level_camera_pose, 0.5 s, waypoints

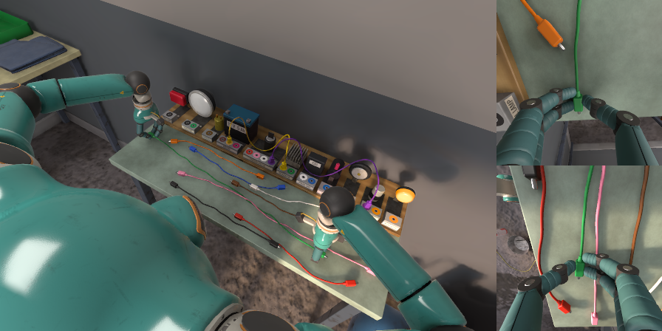R 231 711 283, 8 100 -6, 49 1 87, 9, tips 0 -13 144, 12 13 145, -12 14 145. L -335 711 726, -7 100 6, -62 1 -79, 8, tips 0 12 144, 12 -12 145, -12 -14 145. Base. Camera 729, 4 77 64, 100 -5 0
R558678321508600494549501587009t500500500i500500500m500500500 L416678432493600506438501421008t500500500i500500500m500500500 B500500500

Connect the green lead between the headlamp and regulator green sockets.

R556662322507600502556494583000t500503499i500498499m500497499 L418659431498599511448508415000t500497499i500503500m500504499
